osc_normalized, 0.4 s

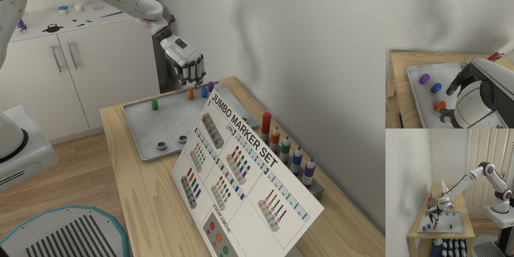R 732 -42 76, 0 -1 -100, 39 -92 1, 20, tips 22 37 176, 23 95 178, 8 62 106, -14 57 94, -31 56 84. Base. Camera 130 -900 715, 44 63 -64, 79 -61 -6

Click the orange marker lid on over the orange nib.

[0.004, -0.011, 0.000, 0.000, 0.000, 0.000, 0.70, 0.000, 0.000, 0.000, 0.000, 0.000, 0.000, -0.010, -0.001, -0.001, 0.000, 0.000, 0.000, 0.000, 0.000, 0.000, 0.000, 0.000, 0.000]
